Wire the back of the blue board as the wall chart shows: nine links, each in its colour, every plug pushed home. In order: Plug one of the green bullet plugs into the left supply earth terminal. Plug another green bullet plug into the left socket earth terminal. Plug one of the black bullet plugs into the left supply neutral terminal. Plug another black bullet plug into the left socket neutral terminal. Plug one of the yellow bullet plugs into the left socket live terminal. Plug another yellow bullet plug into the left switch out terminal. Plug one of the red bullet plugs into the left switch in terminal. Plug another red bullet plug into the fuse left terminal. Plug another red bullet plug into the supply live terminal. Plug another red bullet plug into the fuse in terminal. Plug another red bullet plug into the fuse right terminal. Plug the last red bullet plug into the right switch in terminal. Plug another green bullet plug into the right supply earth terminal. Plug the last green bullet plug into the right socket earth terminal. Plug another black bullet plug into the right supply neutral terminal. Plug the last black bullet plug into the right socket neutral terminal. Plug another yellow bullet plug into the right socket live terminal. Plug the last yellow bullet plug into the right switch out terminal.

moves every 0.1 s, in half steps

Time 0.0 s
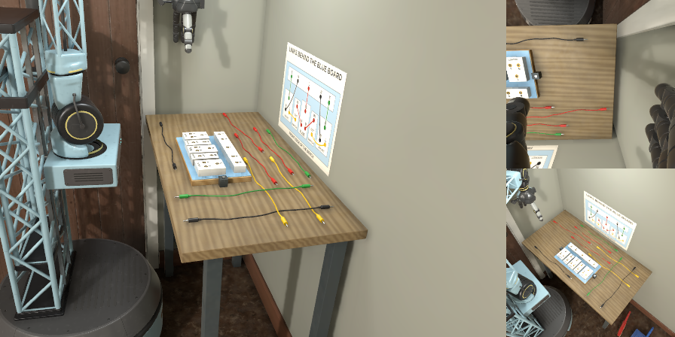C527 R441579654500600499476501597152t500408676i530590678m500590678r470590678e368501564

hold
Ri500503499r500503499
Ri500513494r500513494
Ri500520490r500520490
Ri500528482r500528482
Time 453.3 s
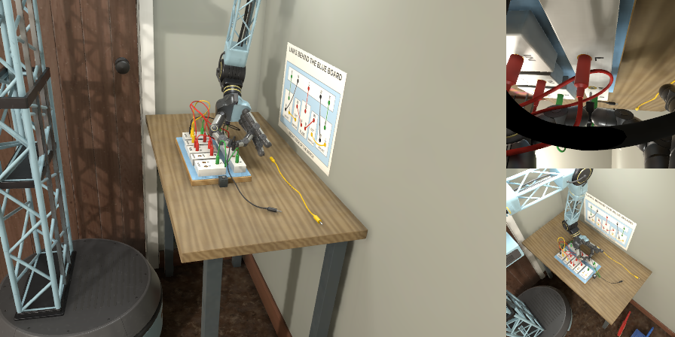C527 R492637557510564424598505517003t500485659i530594676m500511661r470601674e493478586

hold
hold
hold
hold
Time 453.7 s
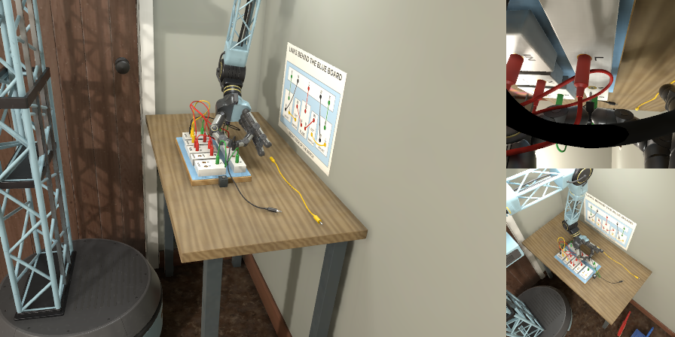C527 R492637556510564424598505518003t500485659i530594676m500511661r470601674e493478586

hold
hold
hold
hold
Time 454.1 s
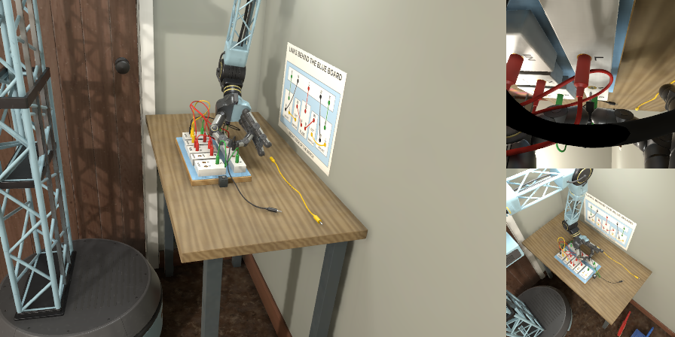C527 R493637556510564424598505518003t500485659i530594676m500511661r470601674e493478586

hold
hold
hold
hold
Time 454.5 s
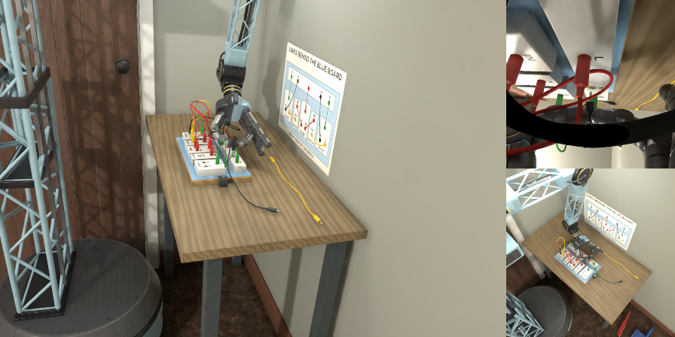C527 R493637556510564424598505518003t500485659i530594676m500511661r470601674e493478586

hold
hold
hold
hold
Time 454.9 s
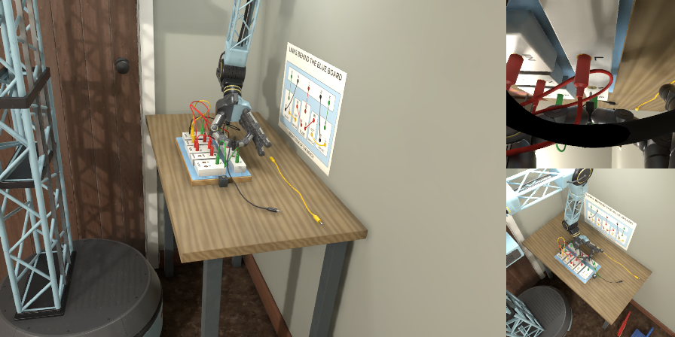C527 R493637556510564424598505518003t500485659i530594676m500511661r470601674e493478586

hold
R500502500500498497500
R502504501498496496500
R500506503498496496500
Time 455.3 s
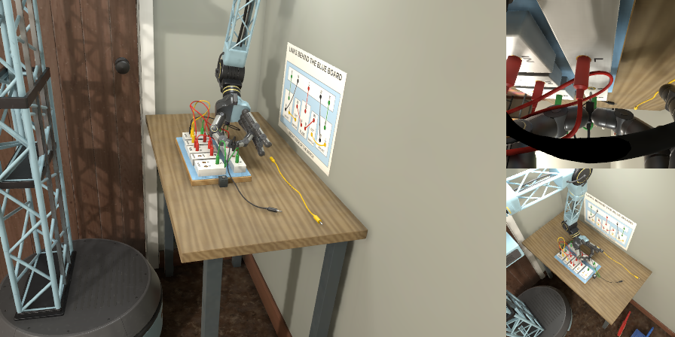C527 R493637556512564424598504518003t500485659i530594676m500511661r470601674e493479588

R500502500
R498500499
R498504499
R500508500
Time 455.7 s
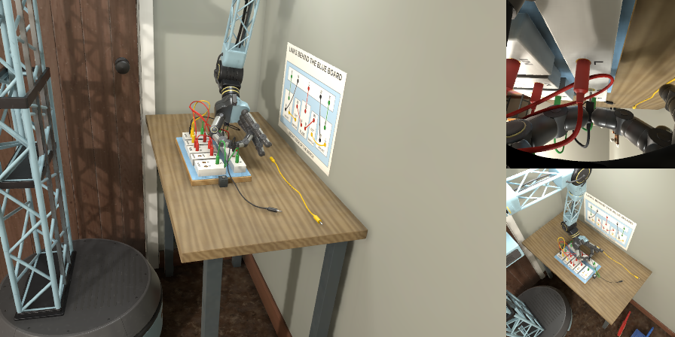C527 R493638557513563424598503520003t500485659i530594676m500511661r470601674e493480588

R500510500
R500510500
R500500500
hold
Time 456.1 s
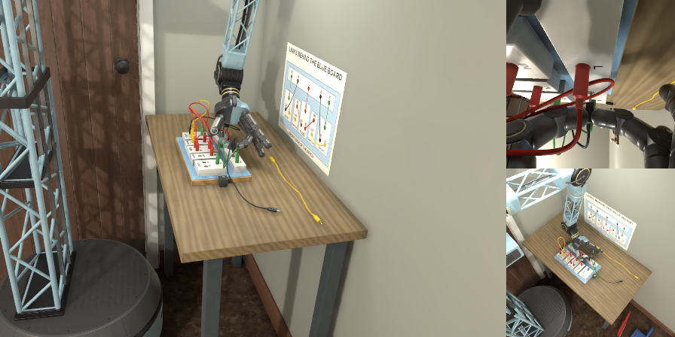C527 R493639557513563424598503520002t500485659i530594676m500511661r470601674e493481588

hold
hold
hold
hold
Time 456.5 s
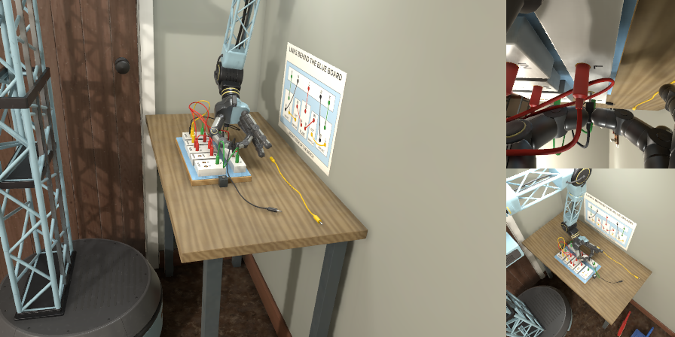C527 R493639557513563424598503520003t500485659i530594676m500511661r470601674e493481588

R500494500
R499490502498500499500
R498492499494500498500
R497498498491500498500
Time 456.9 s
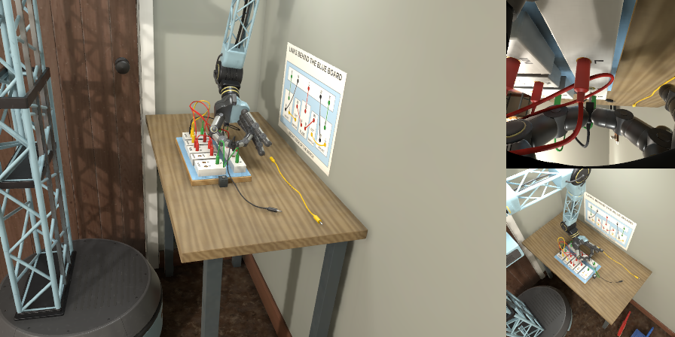C527 R493637556514561422598503520003t500485659i530594676m500511661r470601674e492480589

hold
hold
hold
hold
R501500498
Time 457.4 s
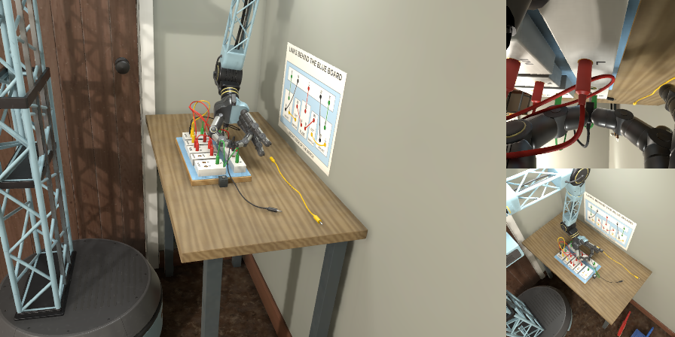C527 R492637556514560421598503520003t500485659i530594676m500511661r470601674e492481591

R502504497
R502506497
R501506498
R501504498
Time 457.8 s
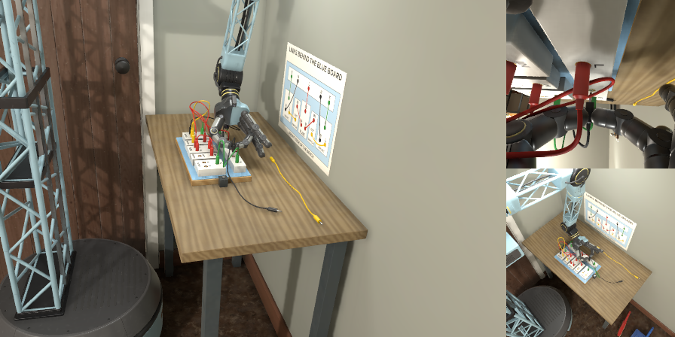C527 R493638556514560421598503520003t500485659i530594676m500511661r470601674e492482590

R500504500
R500506500
hold
hold
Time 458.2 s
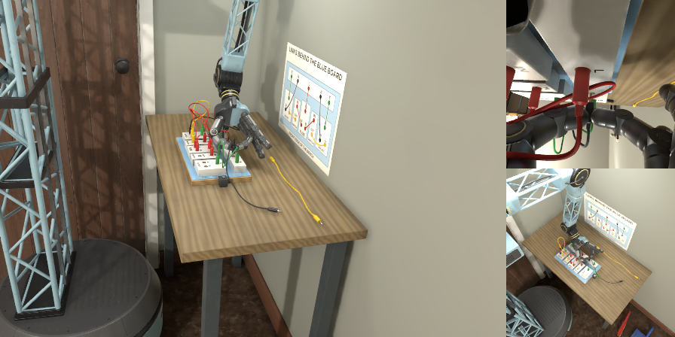C527 R493639556514560421598503520003t500485659i530594676m500511661r470601674e492483591

hold
R499504502499500502500
R499504504500500503500
R499506504504498501500
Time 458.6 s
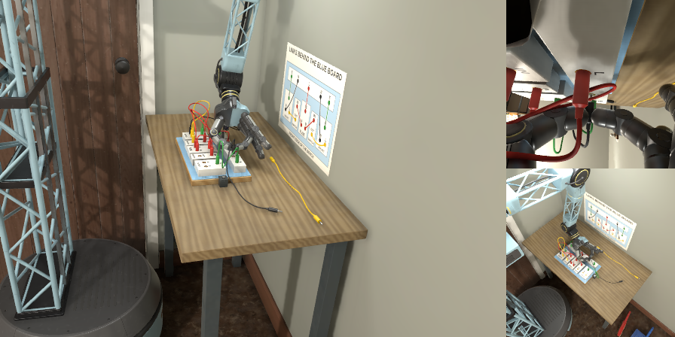C527 R493639556513560421598504520003t500485659i530594676m500511661r470601674e492484591

R499506502509498502500
R500506500513500502500
R501502498513500502500
R500500500506500502500
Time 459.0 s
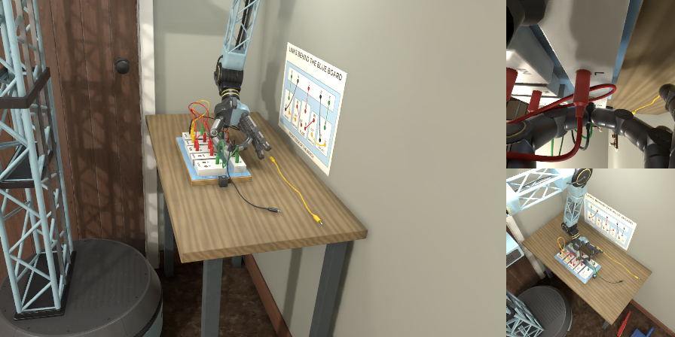C527 R493640556513566426598504521002t500485659i530594676m500511661r470601674e493480587

hold
R499500502497500500500
R500500500498500499500
hold
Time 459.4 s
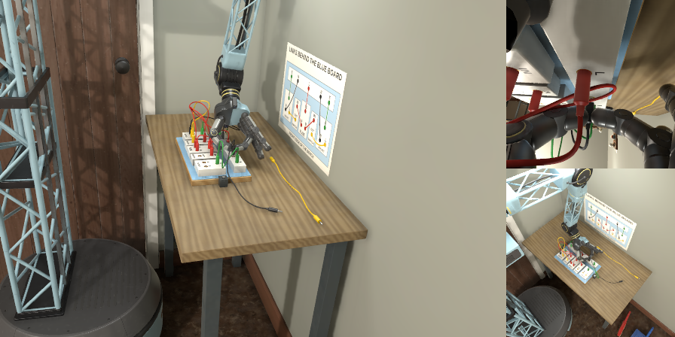C527 R493640557513566426598504521002t500485660i530594676m500511661r470601674e493481587

hold
Rr500509494
Rt500512491i500508497m500482487
Rt500503496i500516491m500495495r500516489
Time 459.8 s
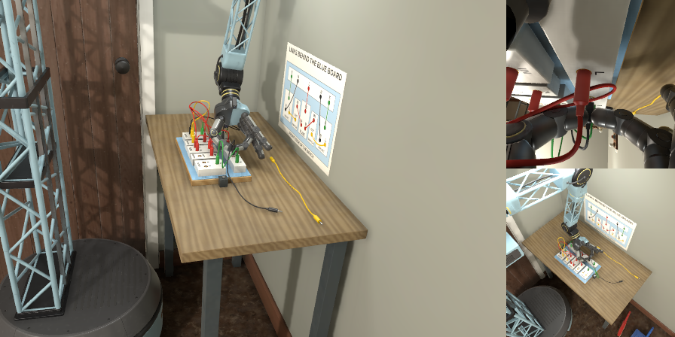C527 R493640556513566426598504521003t500485659i530596675m500511661r470604673e493481587

Rt500496499i500522487m500506499r500521483
Rt500495499m500507499r500518486
R500500500t500495499i500513491m500508500
Ri500510492m500504501r500508493
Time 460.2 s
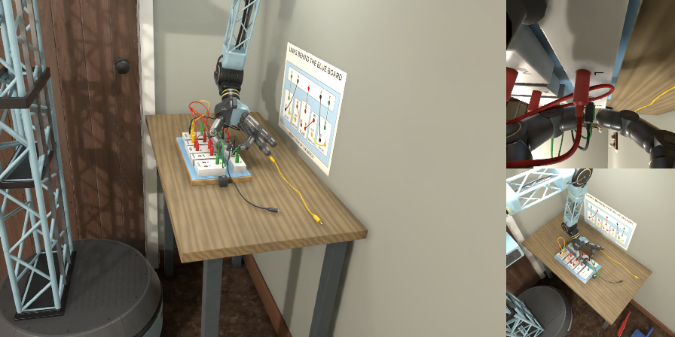C527 R493640557513566426598504521014t500481658i530619662m500517660r470623659e493481587

Rt500499500r500503497
hold
hold
R500498500503500500500
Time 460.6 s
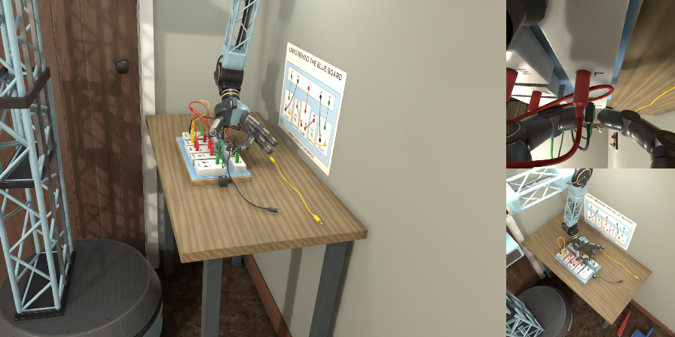C527 R493640557513566426598504521015t500480658i530624657m500518660r470624657e493481587

R500492497519502502500
R500484493536504505500
R502476491548504506500
R502476491551506506500
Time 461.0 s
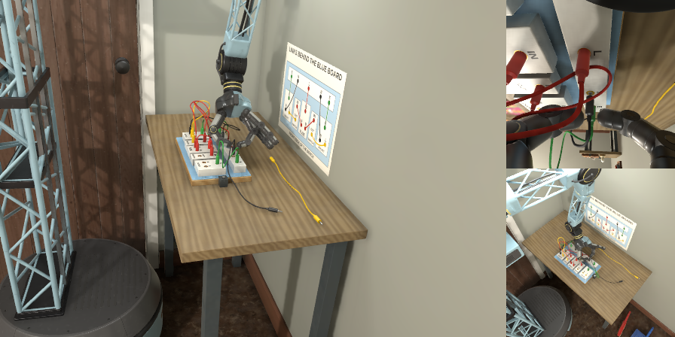C527 R493637556509583445598501519015t500480658i530624657m500518660r470624657e495469573

R499482494535504504500
R500492497516502502500
hold
hold
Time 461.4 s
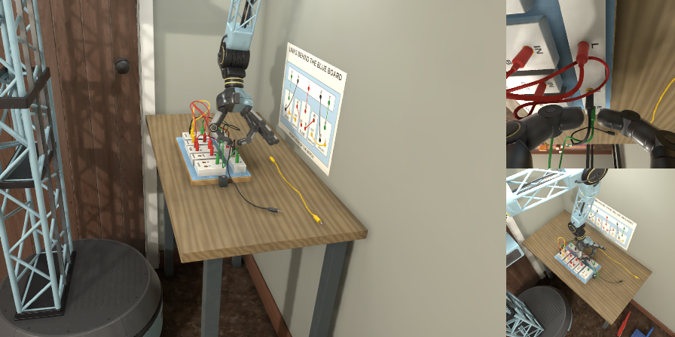C527 R493636556508589455598500518015t500480658i530624657m500518660r470624657e495461561

Rt500502500m500498500
R499502502t500506500m500495500
R499502502m500494500
Rm500494500
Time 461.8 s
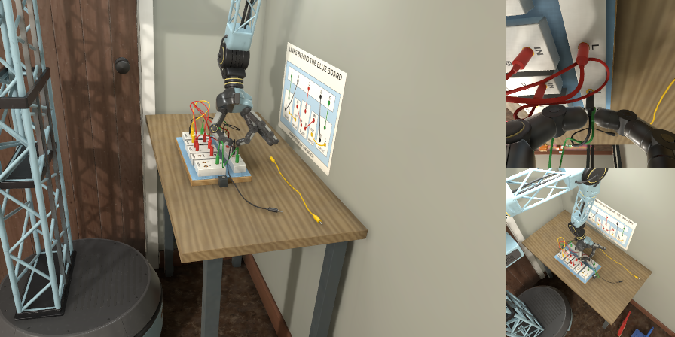C527 R493636556507589455598501517006t500485658i530624657m500513661r470624657e495461561

Rt500504500m500494500
Rt500504500m500494500
R500504500
R500510500t500500499m500494499
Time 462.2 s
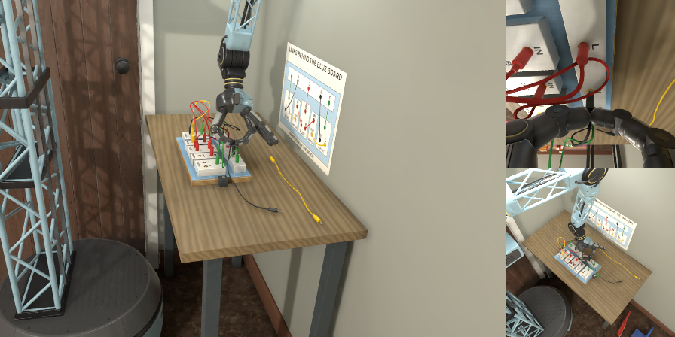C527 R493636556507589455598501517000t500487659i530624657m500509661r470624657e495461561

R500516500t500503498i500500501m500494497r500499501
R500518500i500497503m500494496r500496503
R500520500i500495505m500494497r500494505e502520494
R501522498i500494505r500494505
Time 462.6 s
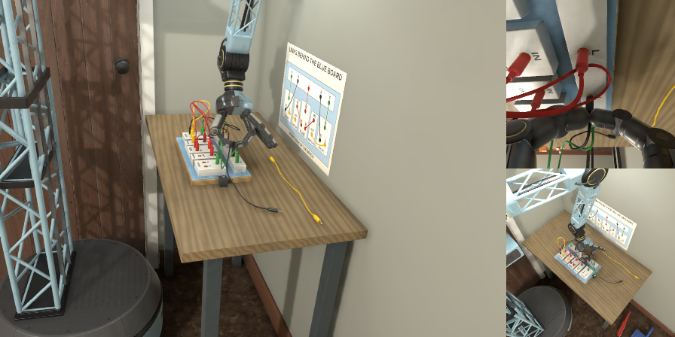C527 R493638556507589455598501517000t500487658i530622659m500509660r470621660e495464561

Ri500496503
Ri500499500r500497502
Ri500498501
R500512497
Rm500494498
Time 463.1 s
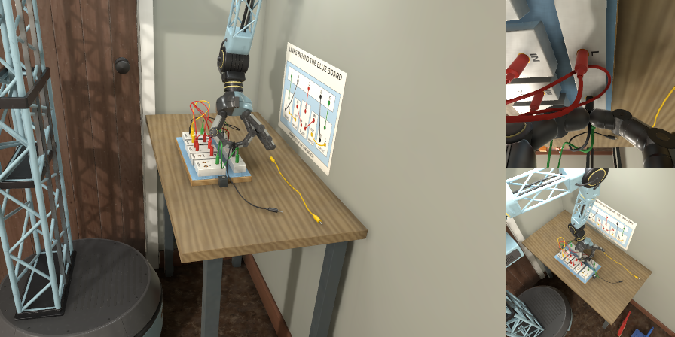C527 R493639556508589455598500518000t500486657i530617663m500509659r470616663e495464561

R500506497t500501500i500501499m500497499r500502499
R500498500t500497500i500505496m500504500r500506496
R496482515t500494500i500507494m500508500r500507494
R494460535t500494501m500509501r500506495
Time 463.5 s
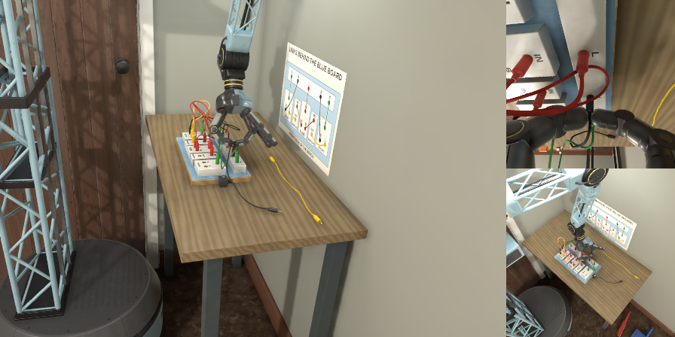C527 R492636558507589455598501517007t500483657i530622659m500513659r470622659e495463562

R490438567500498500500i500504497m500506501
R484422588500494500500r500504496e488432546
R489402572502476497500t500499500r500502498e480408533
R494390538505456496500e472388514
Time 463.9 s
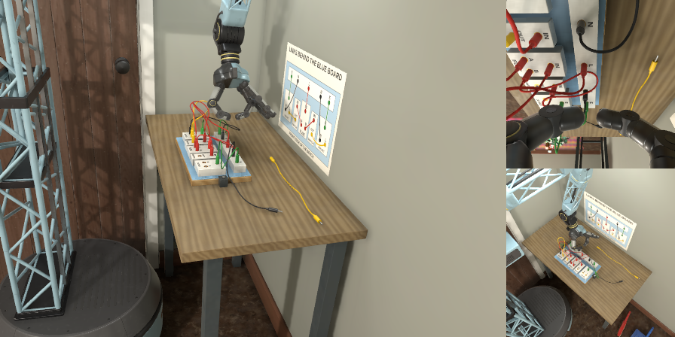C527 R490618574515590458595498530013t500481658i530625657m500517660r470623659e492448570

R501408498508446496500r500503497e472402487
R506440475510442497500e479430454
R510460463510442497500e484452428
R513472462511442498500e485464414
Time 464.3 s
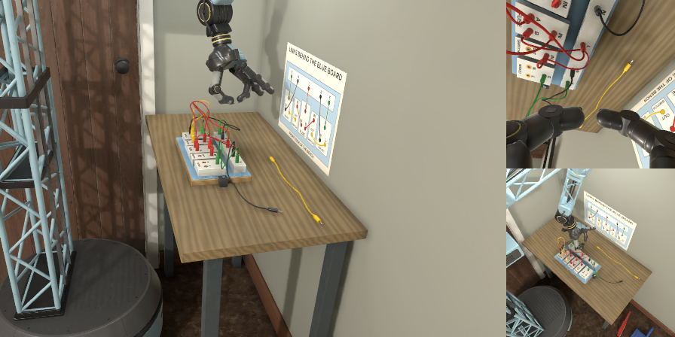C527 R492605570531592475574493567013t500481658i530625657m500517660r470622659e487431562

R513480460513442500500e483472400
R514486458512440501500e480476387
R516488455512438504500e473478377
R517492450514436505500
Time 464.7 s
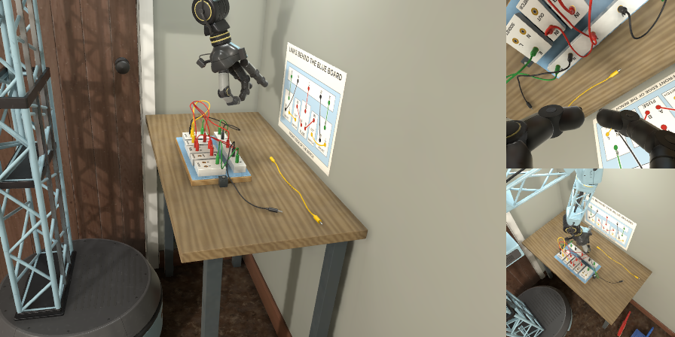C527 R495602562535594499537487592013t500481658i530625657m500517660r470622659e483425540

R520494447512436507500
R521496446511436508500
R525498446510434510500
R527498440508434513500
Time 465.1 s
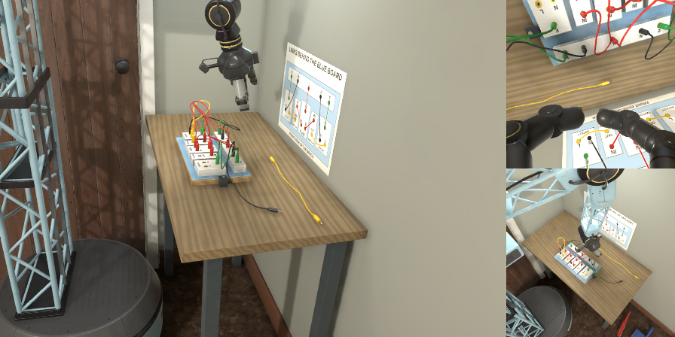C527 R500601552524595520491481598013t500481658i530625657m500517660r470622659e474422516

R530500430502434517500
R534500425500432517500
R538500423496430519500e471536426
R540500420489430522500
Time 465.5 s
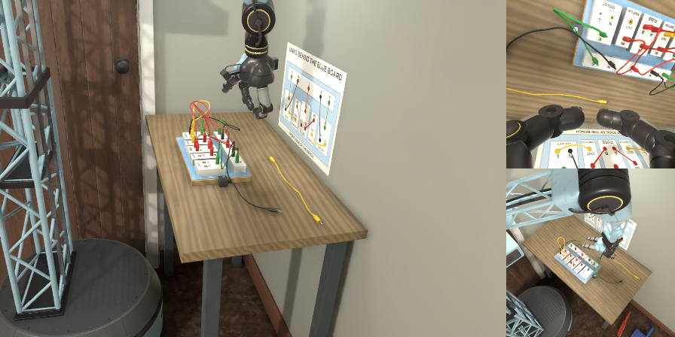C527 R506601538503597525451480585013t500481658i530625657m500517660r470622659e466427497

R539500424483426522500
R540500427476420522500
R537506430468414519500
R534510438465412514500
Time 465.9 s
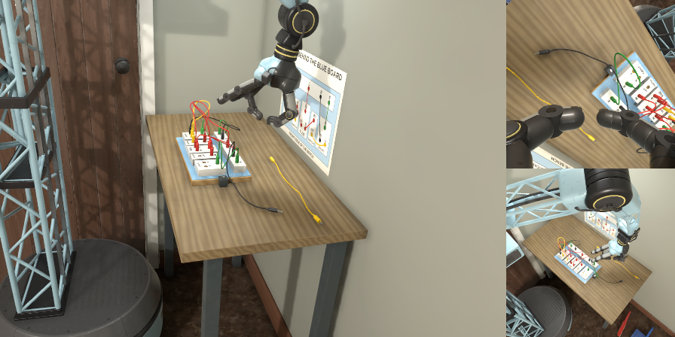C527 R513602521479598504413480546013t500481658i530625657m500517660r470622659e472433502

R528516449463414510500
R521520456462418504500
R517524460466424499500
R513526470471436496500
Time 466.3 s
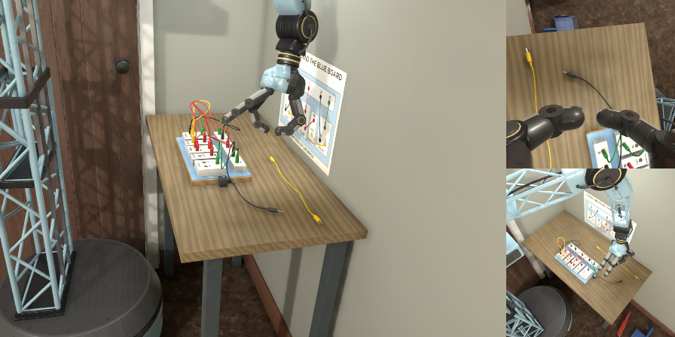C527 R518607509487593465403481487013t500481658i530625657m500517660r470622659e482435523

R510528477475446494500
R508526479477452490500
R508524483482460491500e527524608
R504524488486468492500e520530583
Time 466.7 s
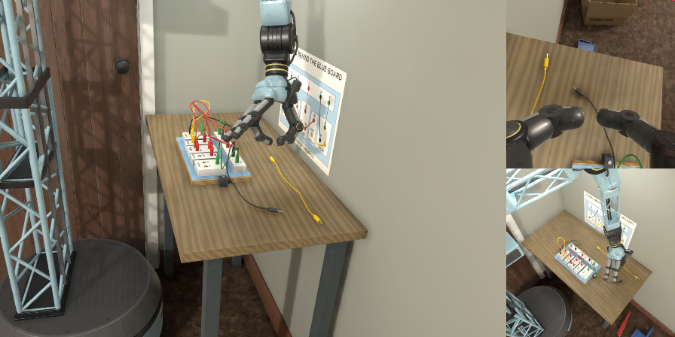C527 R520612505506587452411483458013t500481658i530625657m500517660r470622659e489438546

R502526487488470493500e518536576
R501528488489472494500e513534540
R502532491490474493500e507534480
R501534488492476491500e504536448
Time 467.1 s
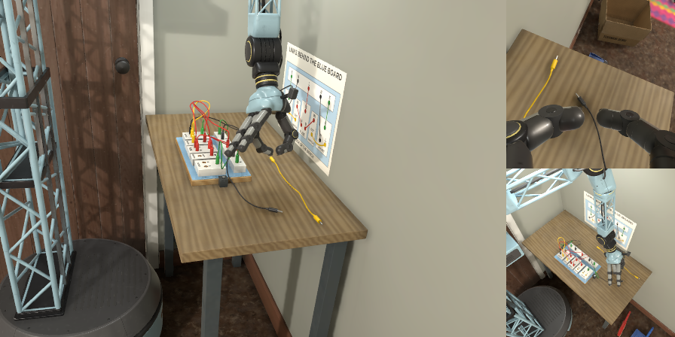C527 R521618502520583448420483442013t500481658i530625657m500517660r470622659e491445552

R502542484490474490500e505548444
R502558487490468487500
R503570490491464486500
R502578487492464484500
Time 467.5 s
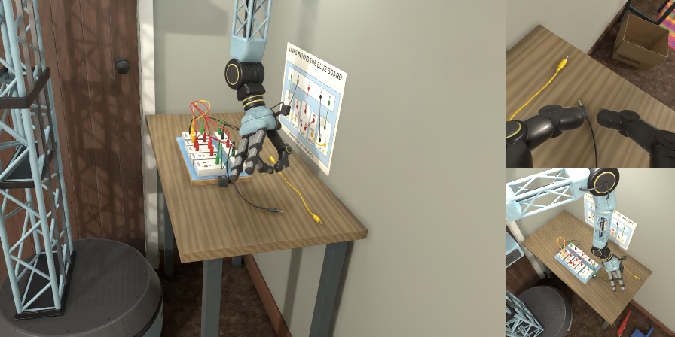C527 R522631499538577449435484426013t500481658i530625657m500517660r470622659e493459541

R502590484492464484500e497614440
R501596486493464482500
R500580490495476486500
R496556495499488492500
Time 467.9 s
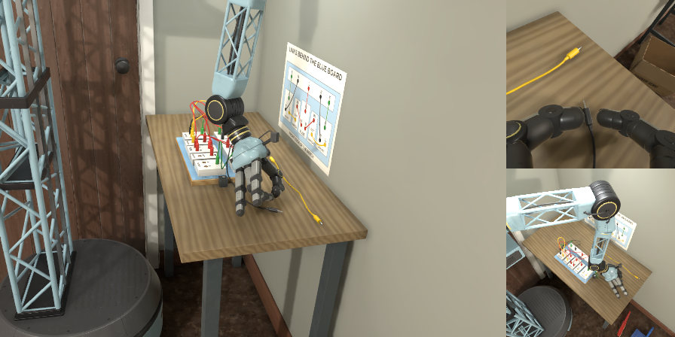C527 R523648497555571456450486415013t500481658i530625657m500517660r470622659e492481532

R497530500
hold
hold
hold
R500502500
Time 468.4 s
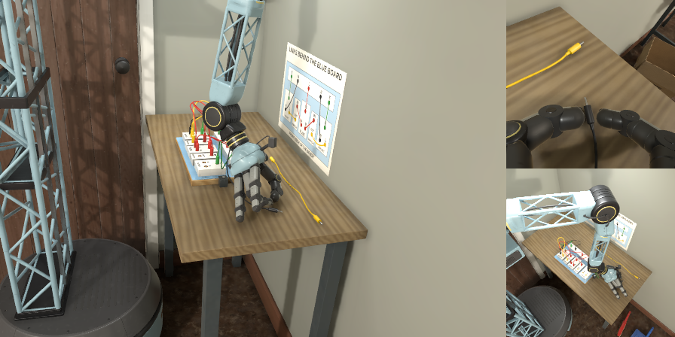C527 R523651497556570456450486414013t500481658i530625657m500517660r470622659e492486531

R498506499
R498508496
R498510496
R498510499
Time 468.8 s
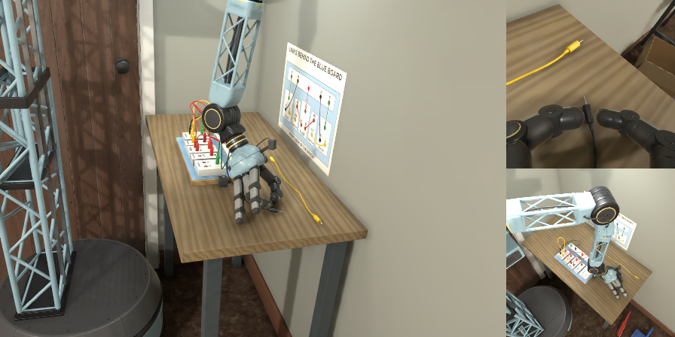C527 R522652496556570457450487414013t500481658i530625657m500517660r470622659e491487531

R498510499
R500510497
R500510500
R500510500
